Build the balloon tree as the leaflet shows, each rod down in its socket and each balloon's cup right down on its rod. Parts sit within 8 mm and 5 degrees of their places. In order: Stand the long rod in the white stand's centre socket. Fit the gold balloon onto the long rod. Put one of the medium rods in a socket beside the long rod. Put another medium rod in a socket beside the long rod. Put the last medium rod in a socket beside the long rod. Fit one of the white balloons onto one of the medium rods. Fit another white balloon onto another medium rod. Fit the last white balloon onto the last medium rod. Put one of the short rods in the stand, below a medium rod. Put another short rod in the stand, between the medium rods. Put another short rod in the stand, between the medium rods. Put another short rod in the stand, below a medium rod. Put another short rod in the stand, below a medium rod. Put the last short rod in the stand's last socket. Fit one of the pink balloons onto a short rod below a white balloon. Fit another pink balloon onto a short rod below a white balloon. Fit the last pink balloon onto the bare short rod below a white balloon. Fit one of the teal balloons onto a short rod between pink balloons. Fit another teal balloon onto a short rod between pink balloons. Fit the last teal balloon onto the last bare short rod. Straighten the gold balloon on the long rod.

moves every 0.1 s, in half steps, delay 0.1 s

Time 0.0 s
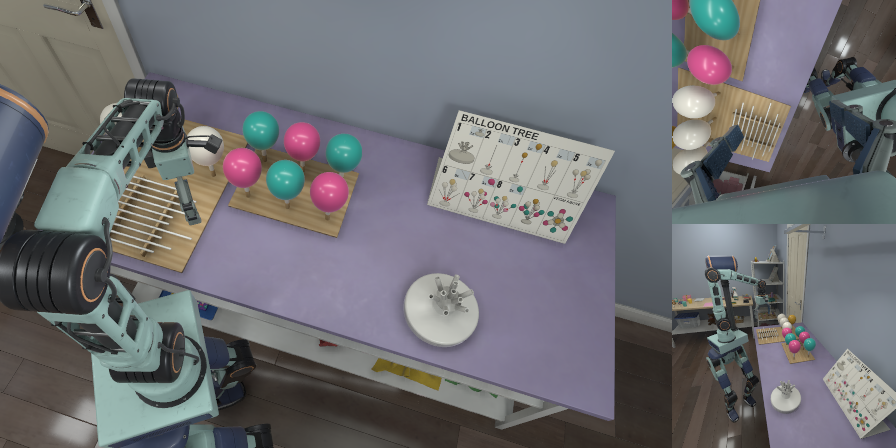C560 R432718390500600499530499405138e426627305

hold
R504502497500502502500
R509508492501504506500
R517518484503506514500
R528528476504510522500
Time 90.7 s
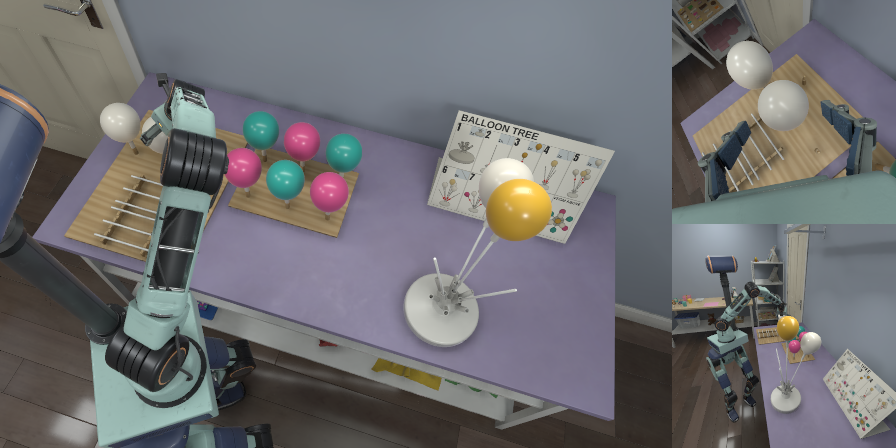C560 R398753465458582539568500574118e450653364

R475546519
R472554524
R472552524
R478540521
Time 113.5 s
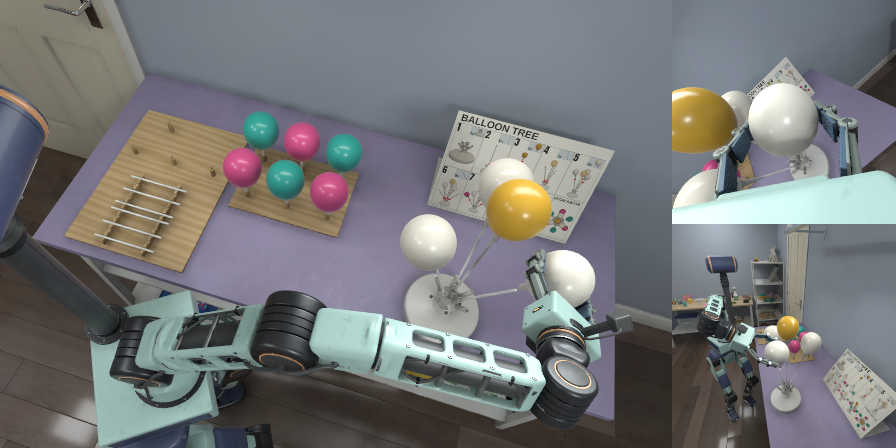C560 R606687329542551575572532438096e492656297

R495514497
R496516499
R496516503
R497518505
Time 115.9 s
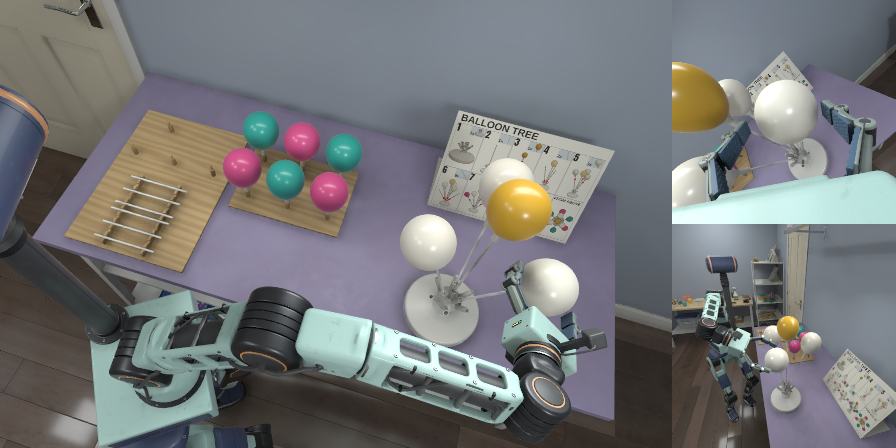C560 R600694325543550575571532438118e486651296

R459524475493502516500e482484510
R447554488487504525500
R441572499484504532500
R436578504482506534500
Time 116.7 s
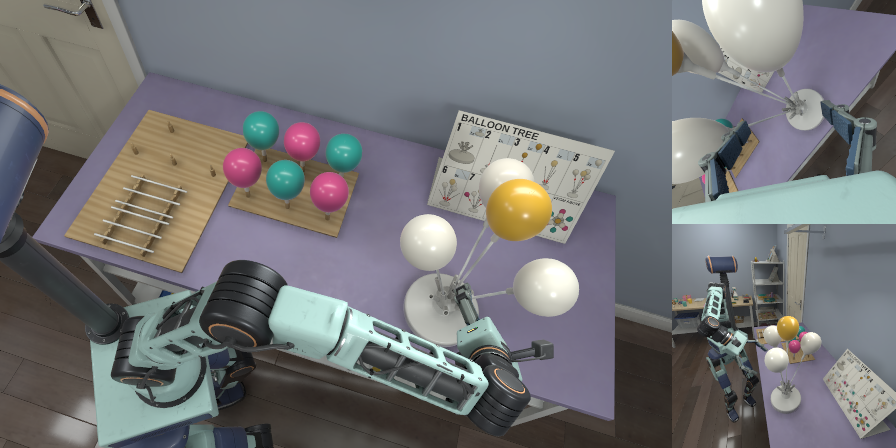C560 R576715321524575562553543427118e477643302

R419570526486502533500
R418568530486502531478
R417564534488504531500
R415556537487504529478
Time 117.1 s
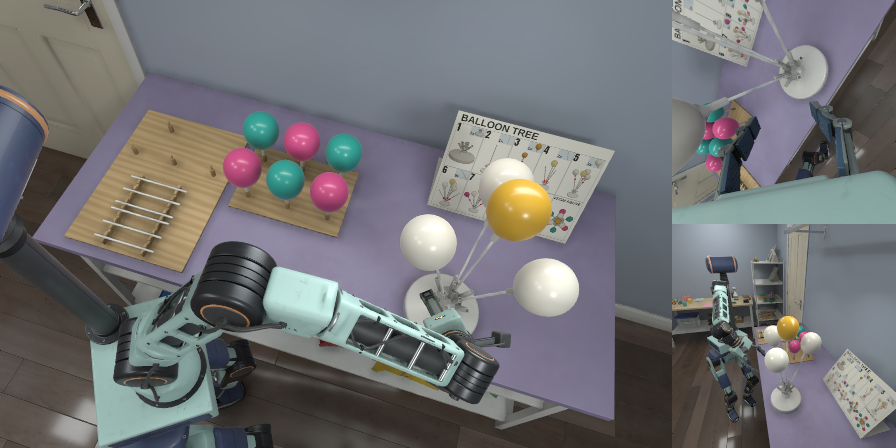C560 R559731326507584553540547421084e474641308

R412554539489502527500
R413550543491502526479
R411546548491502526500e485494529
R412544550492502524480e485494529
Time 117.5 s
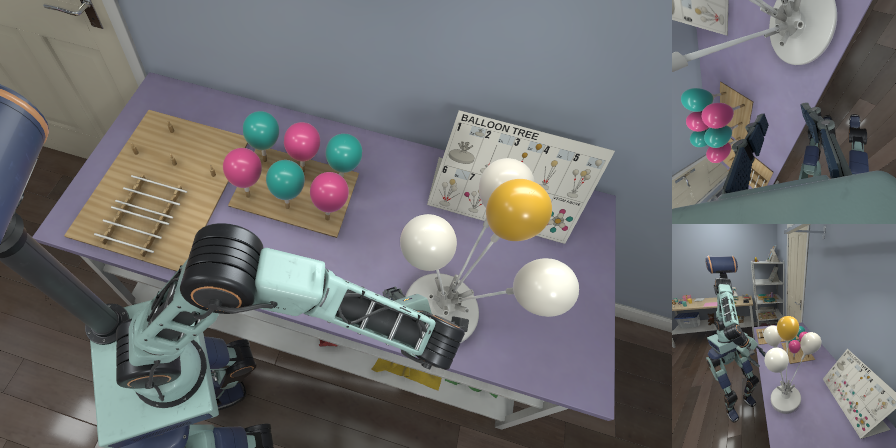C560 R540743335491588547528547416056e470639313

R412540550492502522500
R409538548492502522481
R410534550494502520500
R412532552494504520486
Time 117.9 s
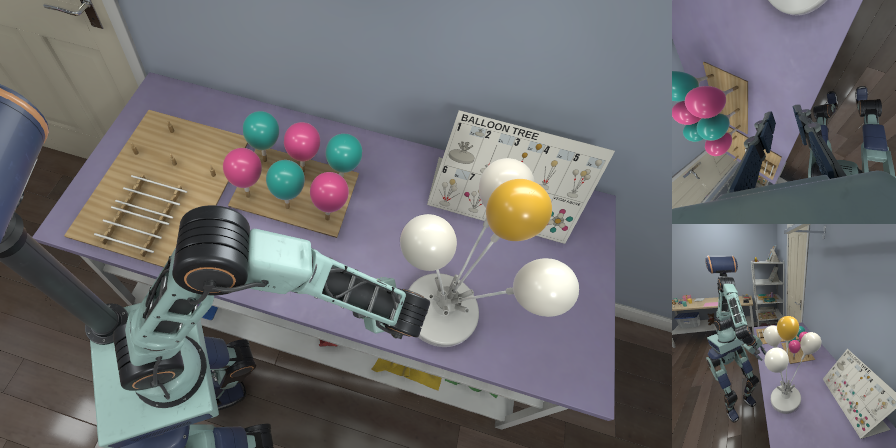C560 R520752346477588541518546413030e466637319

R408530552494504520500
R410528552493502518500
R408528550493502518500
R408526552493504518500
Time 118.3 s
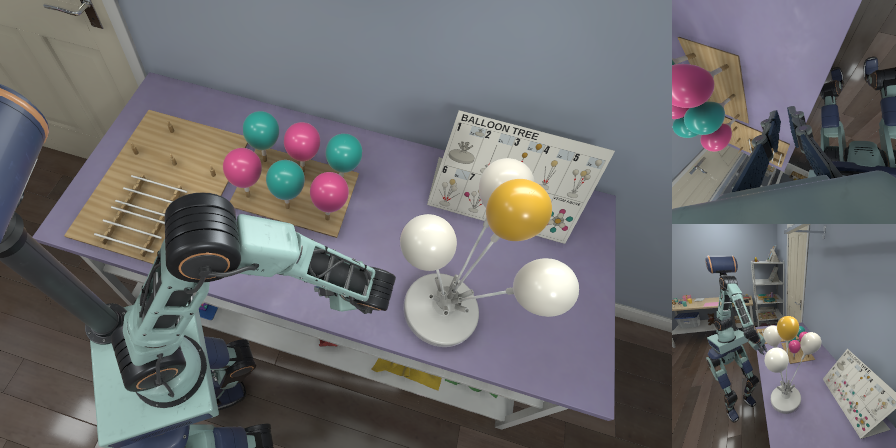C560 R501759357466586538510543410016e462636323

R406524553495504517500
R404524551495504515500
R406524549493504516500
R408520548493504516500
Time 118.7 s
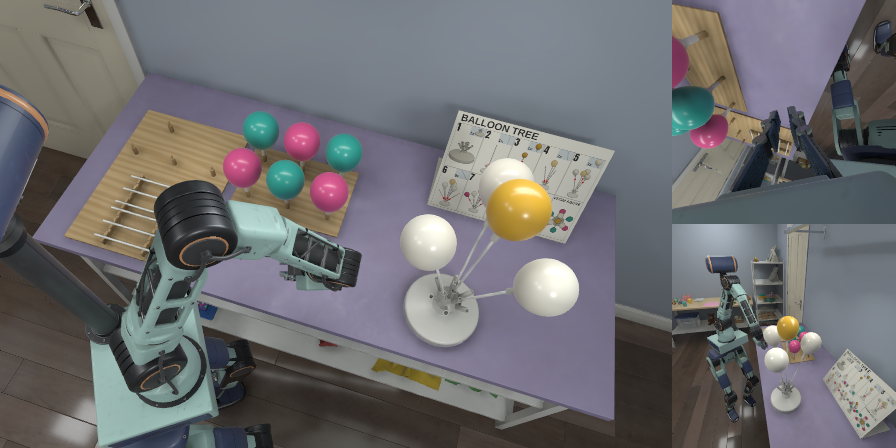C560 R480765369457583535502539408016e460636327

R405520547492504514500
R403520547492504514500
R405520545492504514500e486508535
R404520543492504514500e485508538
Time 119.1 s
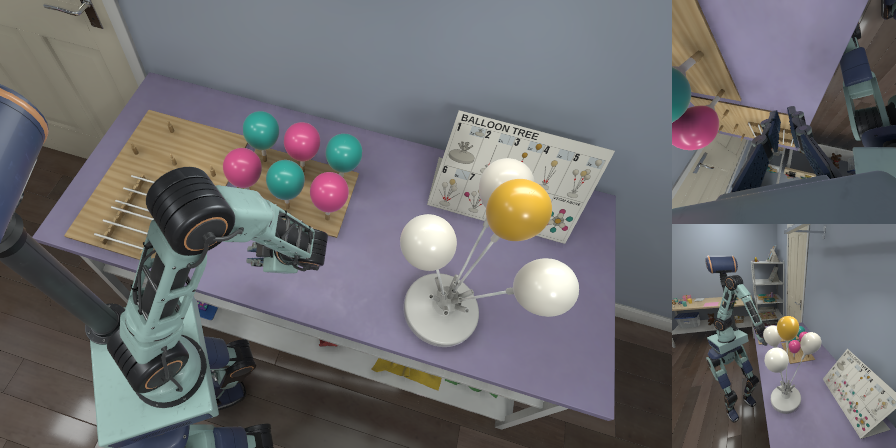C560 R459769379449580531495533406016e457637333

R402518541490506512500
R400518540490506512500
R401518535492506510500
R401516533492506510500
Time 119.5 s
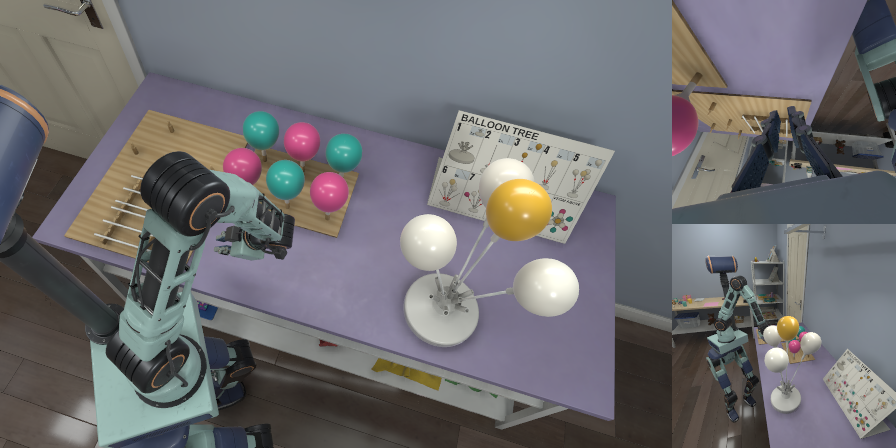C560 R437774389443577527489525404016e454639342

R398516532490506510500
R398516530490506510500
R395516526491506508500
R394516522491508508500
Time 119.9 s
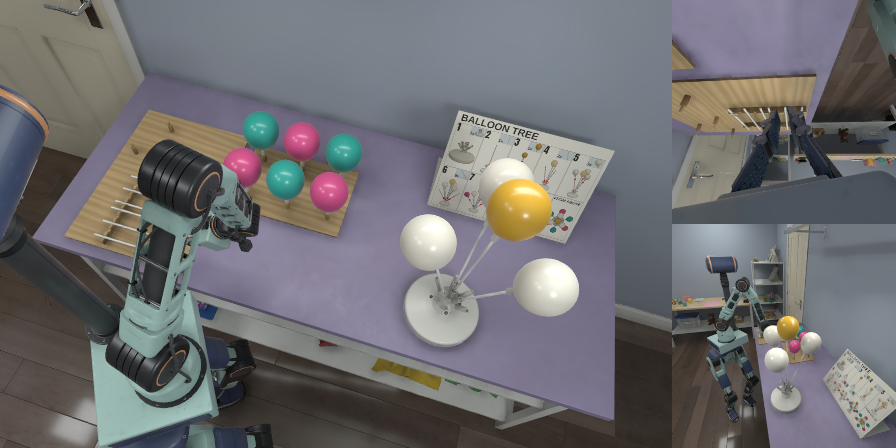C560 R415777396438575523483516403016e450642350

R395516516491508508500
R395514514491508506500e466516537
R394514510491508504500
R395514506493508503500
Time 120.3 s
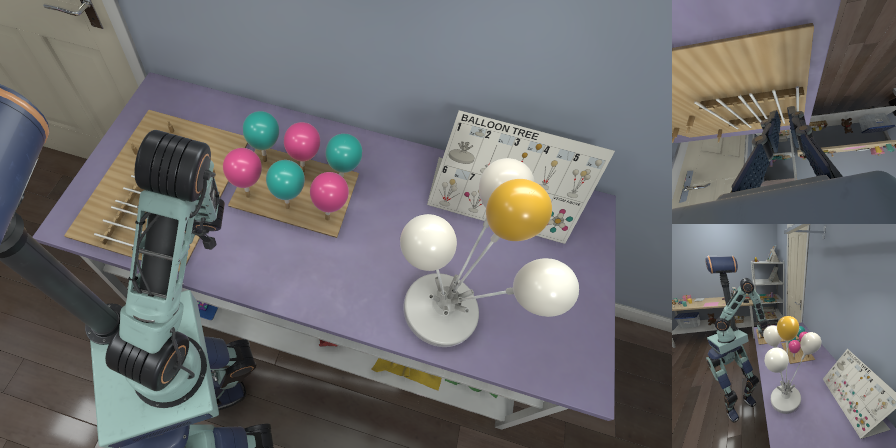C560 R392781400436574521478507403016e444646358

R409512503493508503500
R427508500494508501500
R449506500496506501500
R469504498
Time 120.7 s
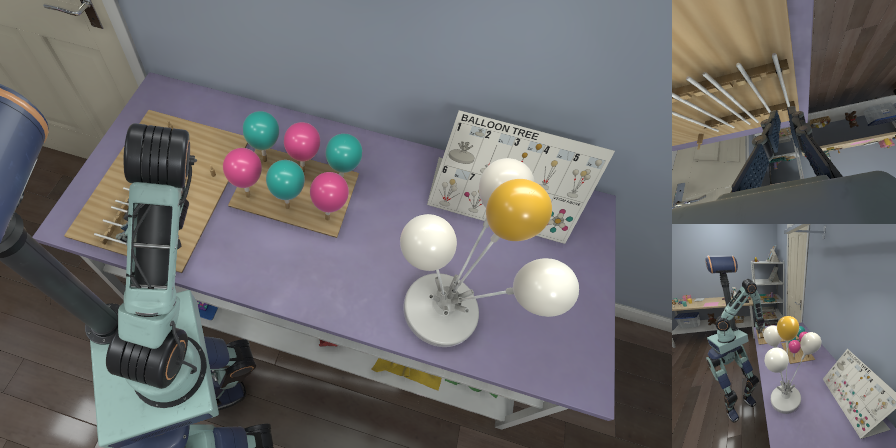C560 R372784400436574519472501404016e437649364

R488502500
hold
R500500500
hold
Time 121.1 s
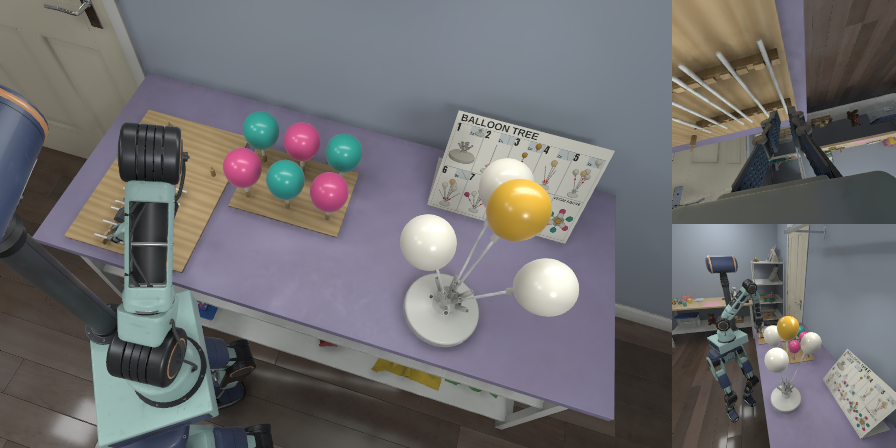C560 R368785400436574520471500404016e435650365

hold
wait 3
R500514500
R500528500
R498536502
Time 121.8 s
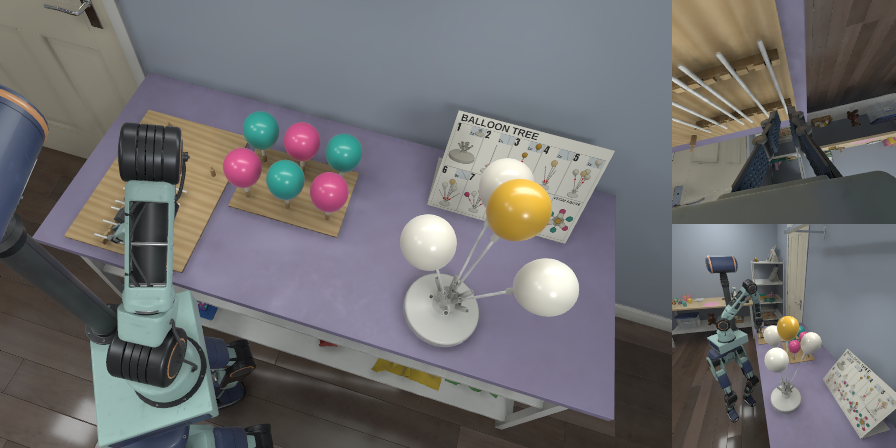C560 R368786400436574520471500404016e435651366

R498538500
R500534500500502498500
R502524500
R500514500
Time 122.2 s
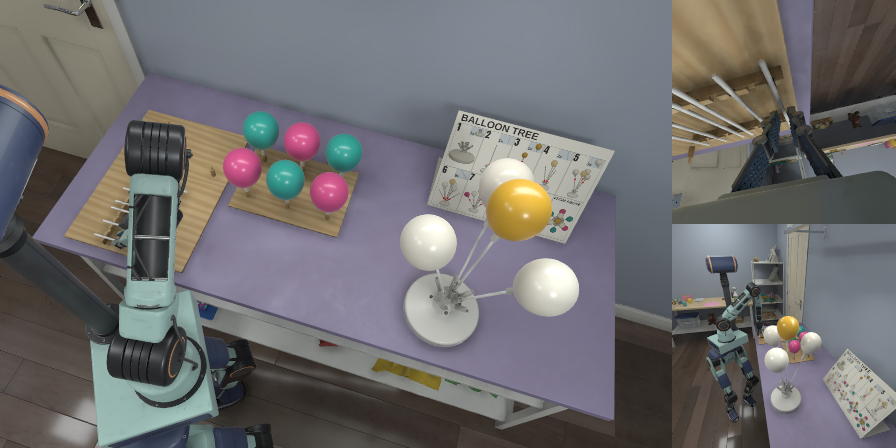C560 R368794400436574520470500404016e433657373

hold
R500502500
R500500500500500500483
hold
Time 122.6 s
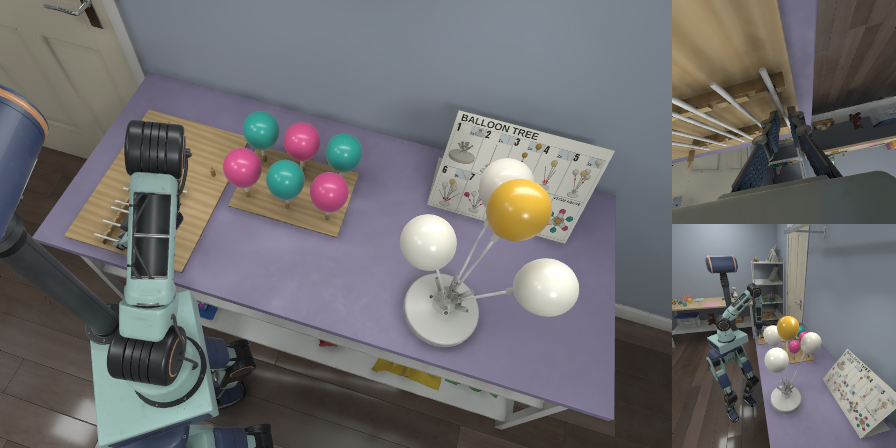C560 R368796400437575520470500405016e433659374

hold
hold
hold
hold
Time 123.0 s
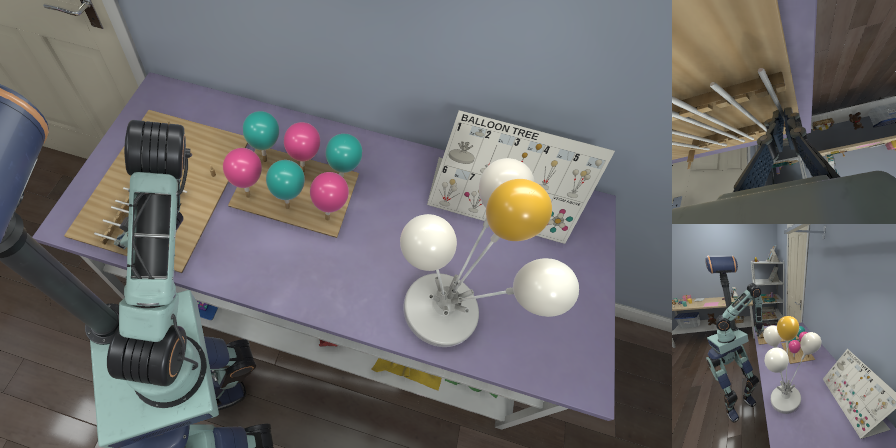C560 R368796400437575520470500405005e433659374

R500498500
R500486500
R504472499
R518454497500498500500
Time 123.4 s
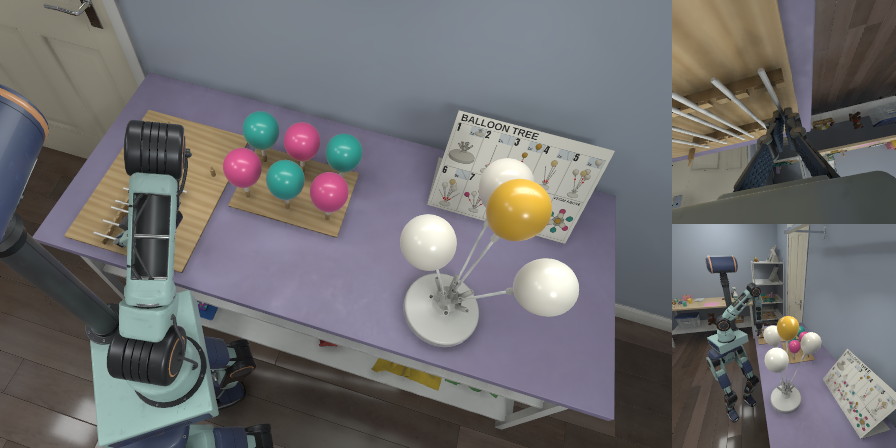C560 R368794400437575520470500405004e433658373

R535442493500496498500
R559442491499494496500e526446434
R579452487499490494500
R593460486500490492500
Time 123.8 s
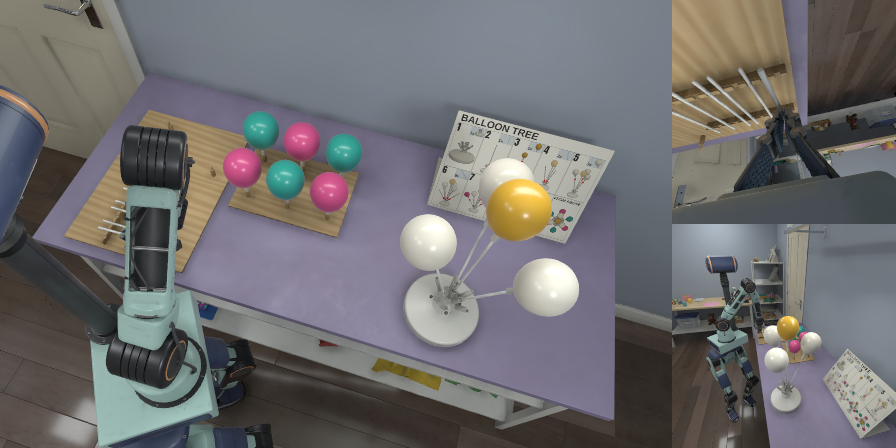C560 R378782399438576518473501404004e438647362

R601468485500490490500
R603472484498488490500
R603476486496488489500
R605478486496488489500
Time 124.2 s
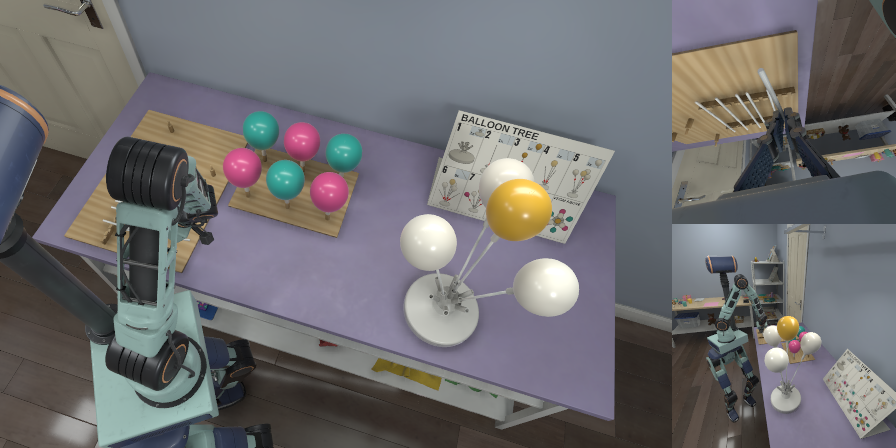C560 R400774395442580514481503402004e440639349

R605480486498488488500
R608482487497488486500
R608482489495488485500
R608482489493488483500
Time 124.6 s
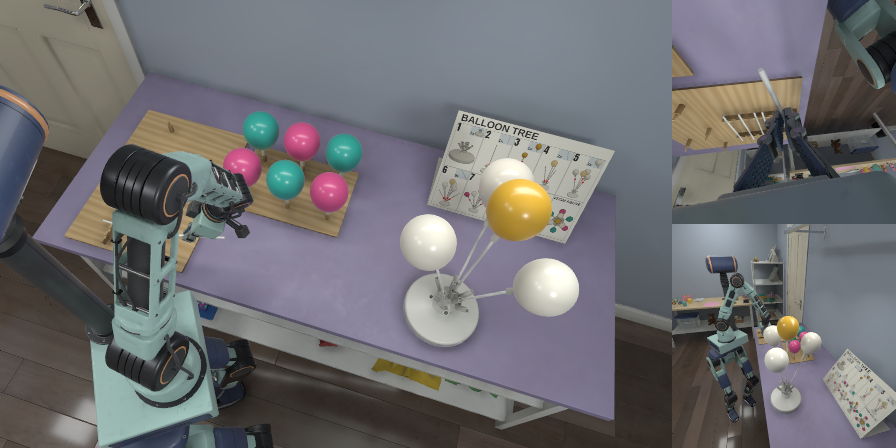C560 R423769392449585508490503401004e442636342

R608482489493488483500
R610482491495488483500
R609484493495486483500
R611486493492486481500e505506513
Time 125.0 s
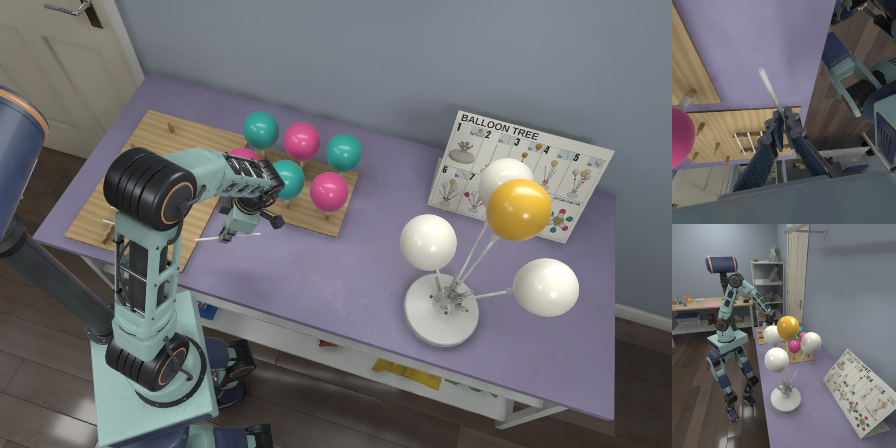C560 R446765390459591500498499400004e444635340

R609486493490488480500
R609486495492486479500
R611488495492486479500
R609488495492486479500
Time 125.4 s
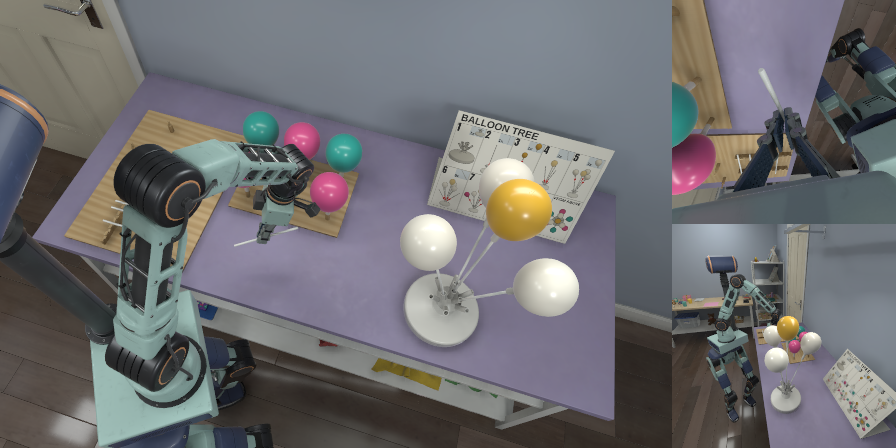C560 R470762388473596491508493401004e446637342

R607488496492488477500
R609488495492488477500
R611490497492486479500
R609492497492486479500
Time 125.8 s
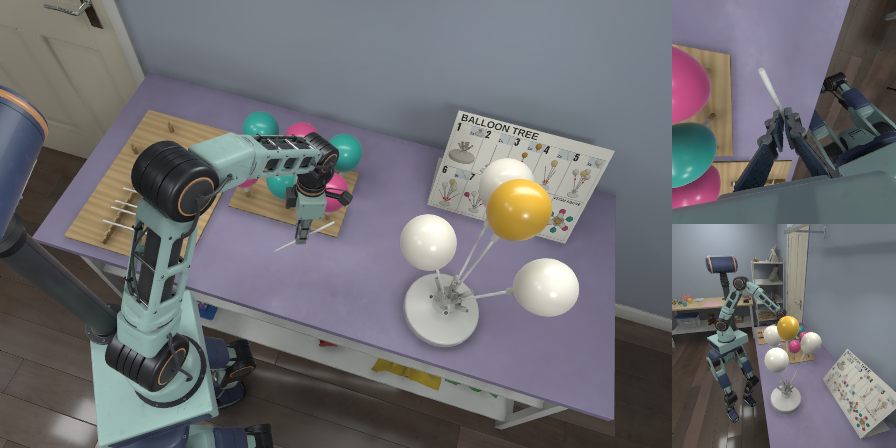C560 R494759387489598483515485402004e450640346

R609492497492488477500
R611490497492488479500
R611492497492486479500
R609494497492486479500
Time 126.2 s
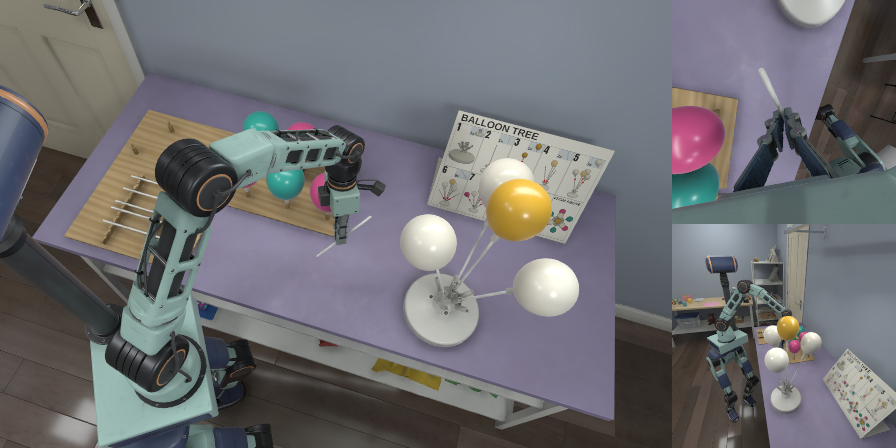C560 R518757386505597476521476405004e455645352

R607494498494488479500
R611494497494488481500
R613494496494486481500
R609494497494486481500
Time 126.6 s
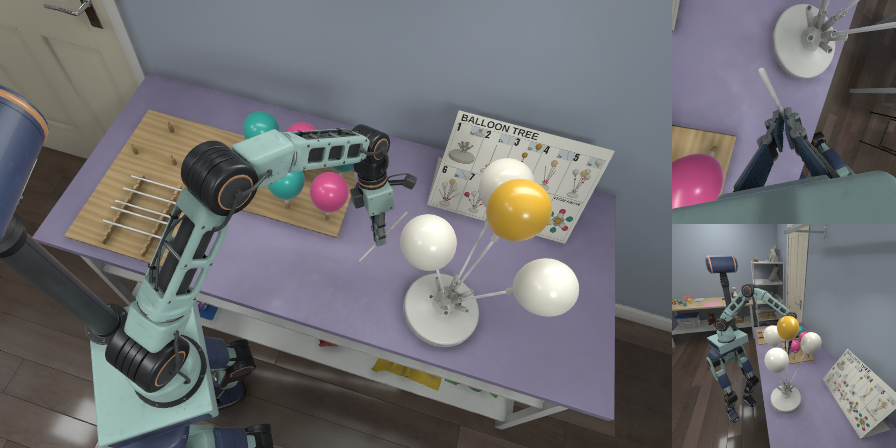C560 R542755385521594472526468409004e462652356

R609494497494486481500
R611494497494486481500
R611496497496488480500
R609496497496488480500
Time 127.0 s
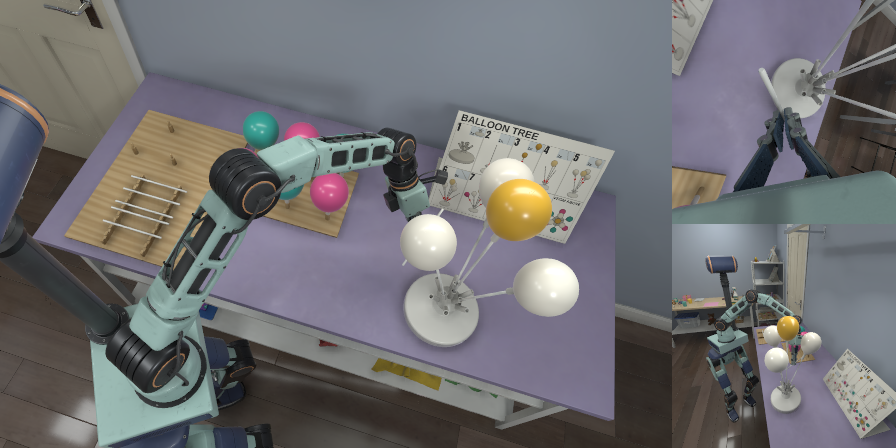C560 R566754384535589471530460414004e470660359

R607494498496486480500
R595496498497488482500
R575496498497490486500
R553498500498492490500
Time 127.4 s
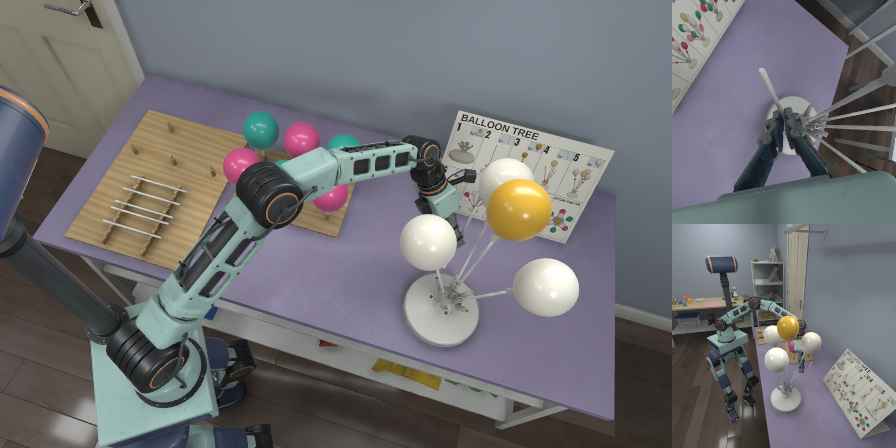C560 R588752383548583472532453417004e479670361

R533500500499496494500
R515500501499498496500
hold
hold
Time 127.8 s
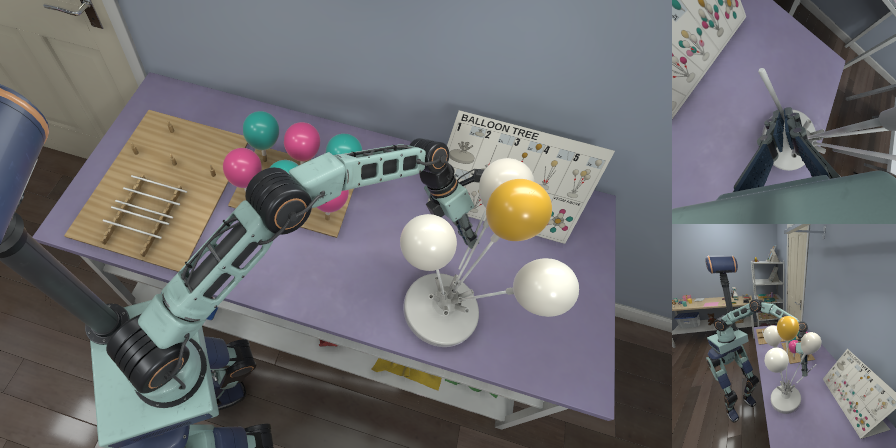C560 R594752383552581472532451419004e483674361

hold
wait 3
R499504494
R498510488498498500500
R498512488
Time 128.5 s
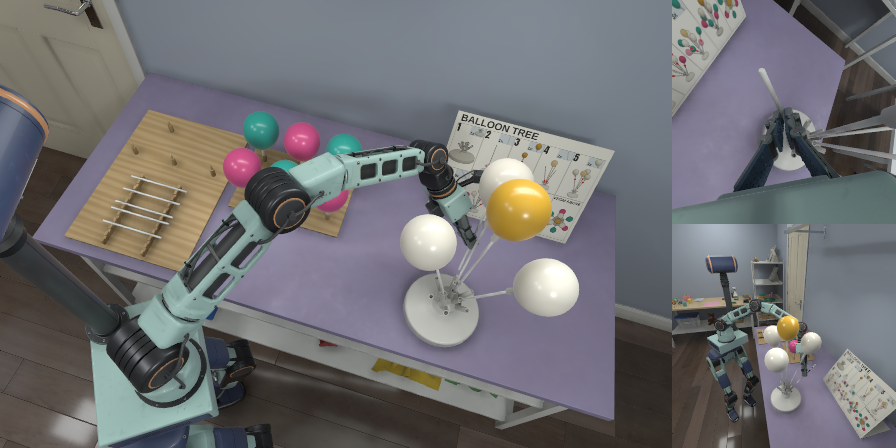C560 R594753382552581472532451419004e483674361

R496512489
R496512489
R496514489
R495518487
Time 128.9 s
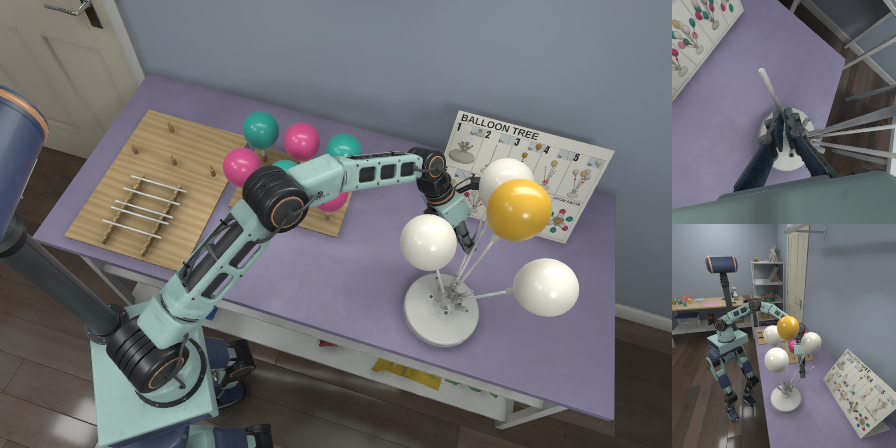C560 R593756380552580472533451420004e482673360

R493522485
R493524483
R493524483
R495520487
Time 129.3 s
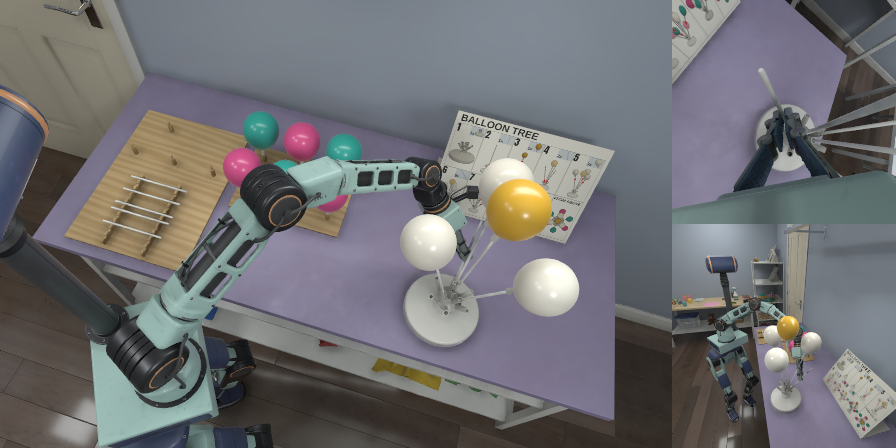C560 R591760376553580472533450420004e481672360

R496514491
R497508494
hold
R500504498500500502500
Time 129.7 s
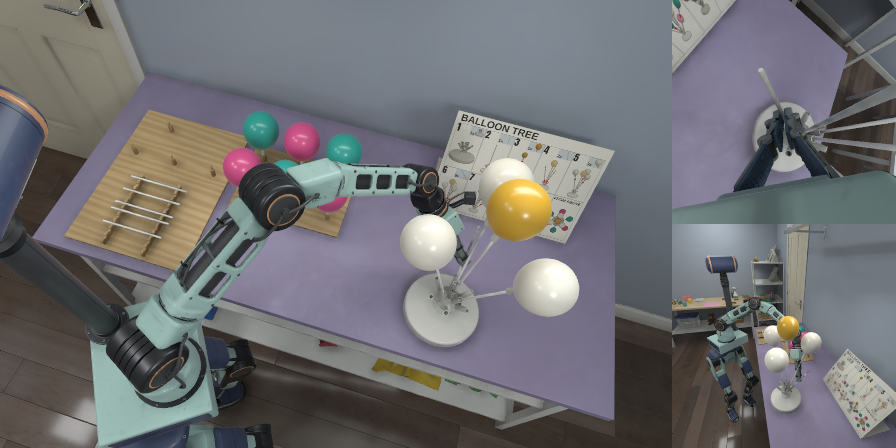C560 R591762375553580472533450420004e480671360

hold
hold
R500504498500500500511
hold
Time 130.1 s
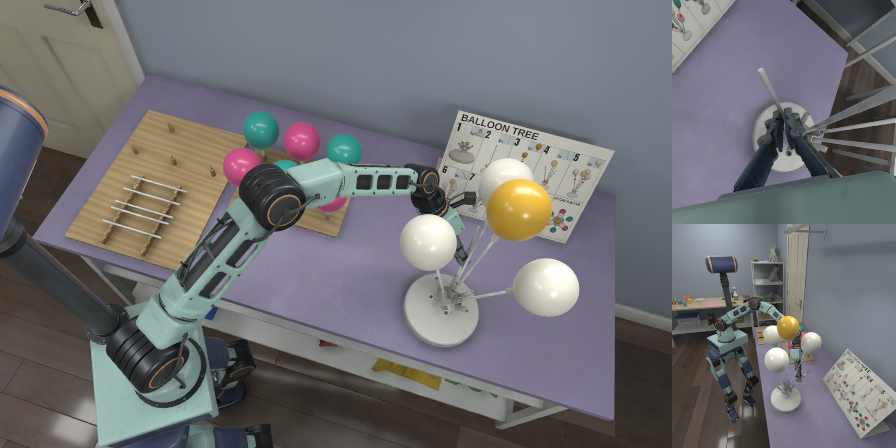C560 R591762375553580473534451420005e481671360

hold
hold
R498498500
R493490503
R485478509
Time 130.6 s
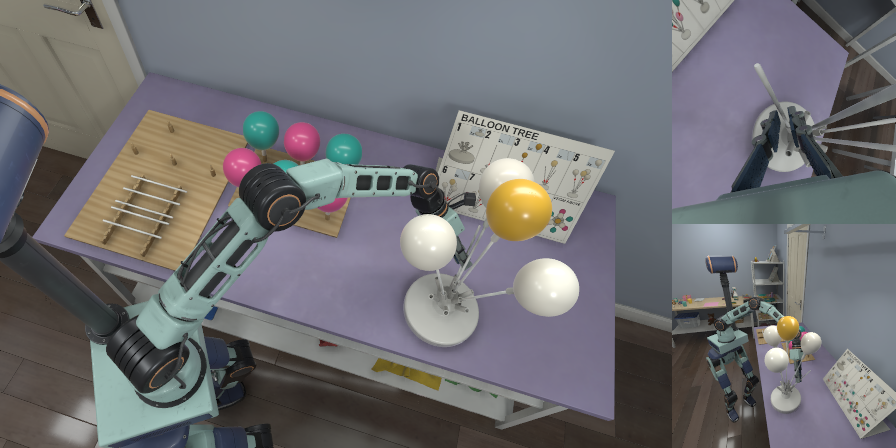C560 R591763375553580472533451420017e480671360

R478464512
R468458514500502502500
R450454516501504504500
R430456516501504506500
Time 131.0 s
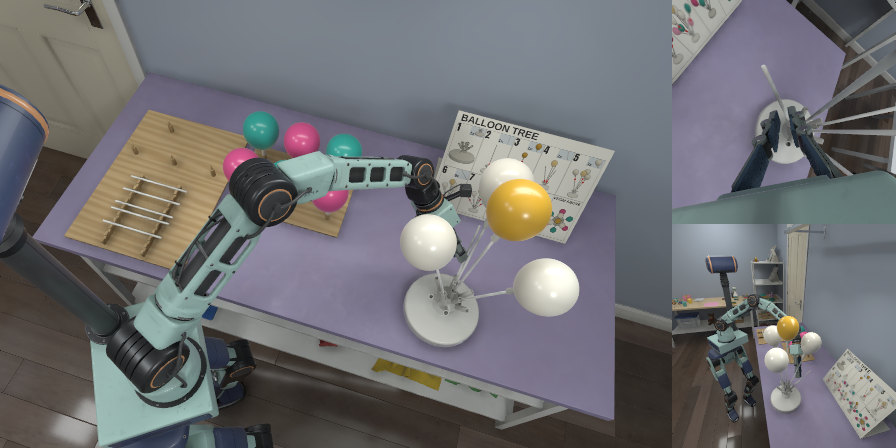C560 R586756377552581473533451419017e476666360

R409464515502506508500
R397476514502510512500e442456497
R394488510505512513500
R391494507505512515500
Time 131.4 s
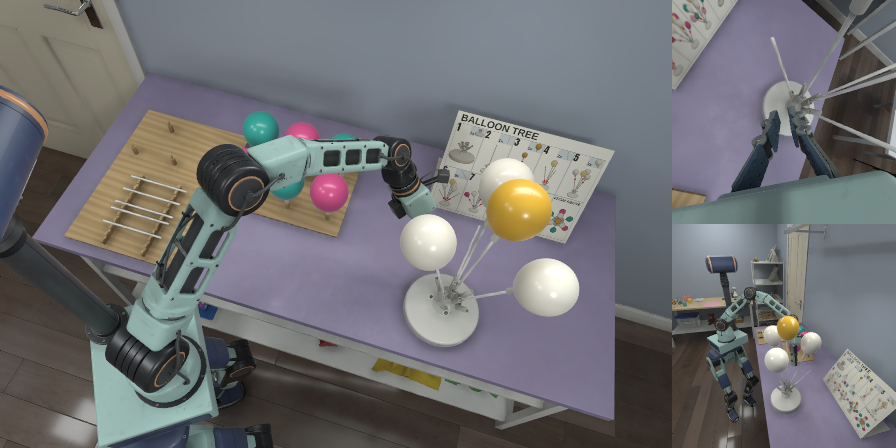C560 R567748380547584472532454417017e465655359

R391500505505514515500
R391504507505514517500
R389508507506514519500
R391508505506514519500
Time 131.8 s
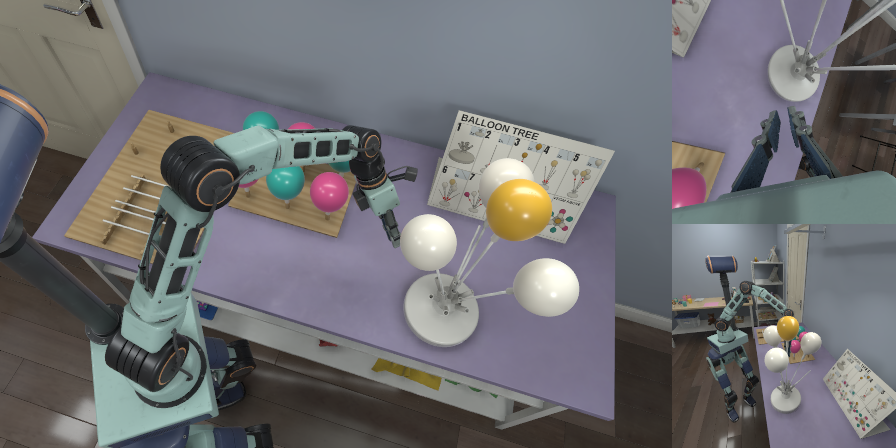C560 R544747382535589472529461412017e454647355

R391508503506514519500
R389510505506514519500
R389510505506514521500
R389510507508514523500
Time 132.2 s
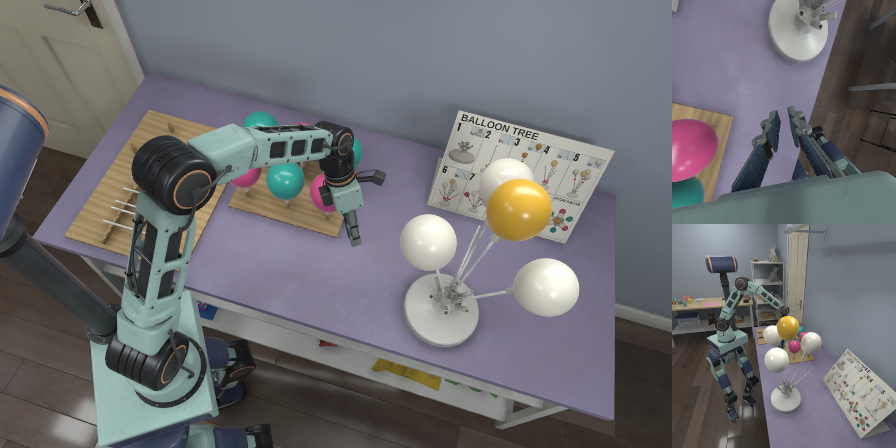C560 R520749383521594474524469408017e447641349

R389510507508514523500
R389512507509514525500
R390512509509514525500
R392512511511514524500
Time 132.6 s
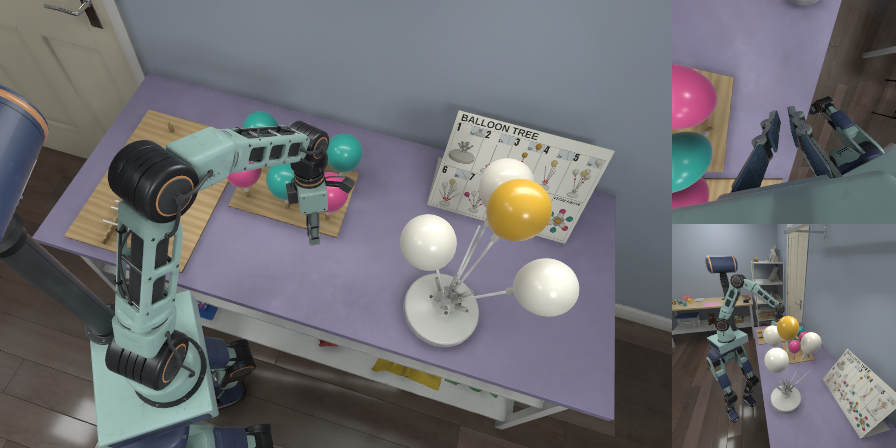C560 R495751385503598479519479404017e443637343

R388514511511514524500
R390514511509514525500
R395516514509514525500
R393518517511514524500
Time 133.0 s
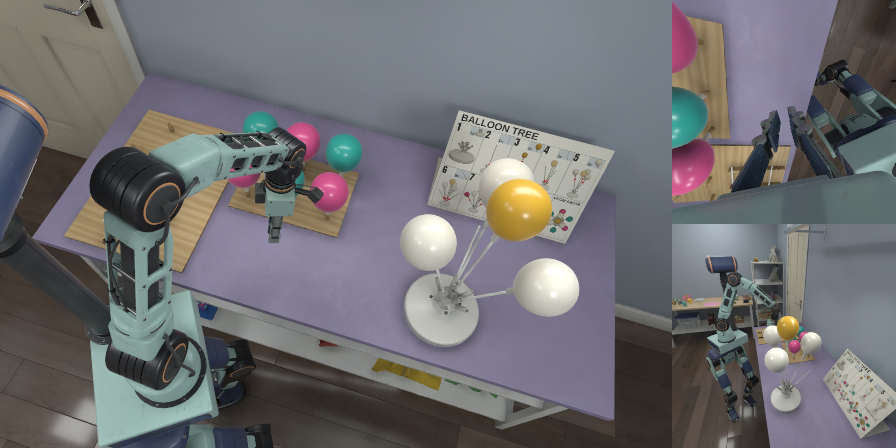C560 R472754387485598487511489401017e440634338

R393520517511514524500
R394520519509514525500
R394522520509514525500e491502508
R396526522508512523500
